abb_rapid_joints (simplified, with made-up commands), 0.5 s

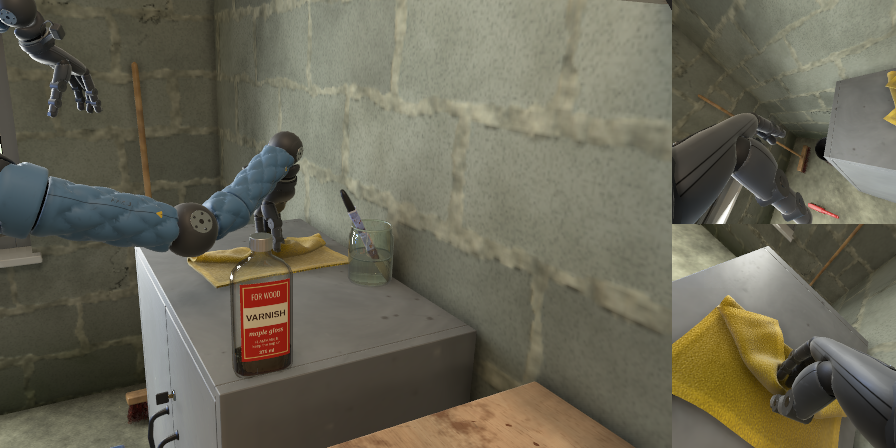R joints 66 38 -15 59 50 -105 -52, 586 -472 41, -23 -26 -94, 62 70 -35, 21, tips 17 28 123, 25 66 124, 6 65 125, -14 65 121. L joints 127 4 -80 83 -98 98 -102, 495 -58 325, 0 0 -100, -100 0 0, 96, tips 17 13 122, 29 -106 123, 6 -107 125, -18 -107 121. Torso joints 324. Camera -504 -958 448, 91 29 -29, 31 -95 2
T_ROB_R: MoveAbsJ [65.7,38.0,-15.3,58.5,50.3,-105.2,-52.4], v10, fine, tool0;
T_ROB_R: g_MoveTo 21.2;
T_ROB_R: Set_thumb [17.2,28.2,123.3];
T_ROB_R: Set_index [25.3,66.3,124.4];
T_ROB_R: Set_middle [5.6,65.4,124.5];
T_ROB_R: Set_ring [-14.2,65.0,121.0];
T_ROB_L: MoveAbsJ [127.1,3.9,-80.2,83.4,-97.6,98.5,-101.7], v10, fine, tool0;
T_ROB_L: g_MoveTo 96.0;
T_ROB_L: Set_thumb [16.8,12.6,122.0];
T_ROB_L: Set_index [29.1,-106.0,123.5];
T_ROB_L: Set_middle [5.6,-106.9,124.6];
T_ROB_L: Set_ring [-18.0,-107.0,121.0];
Set_torso [323.5];

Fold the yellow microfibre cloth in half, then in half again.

T_ROB_R: MoveAbsJ [65.7,38.7,-11.6,64.4,50.5,-105.6,-43.6], v80, fine, tool0;
T_ROB_R: g_MoveTo 19.3;
T_ROB_R: Set_thumb [17.1,28.3,123.5];
T_ROB_R: Set_index [25.1,64.8,124.9];
T_ROB_R: Set_middle [5.6,65.2,124.6];
T_ROB_R: Set_ring [-13.9,65.3,121.0];
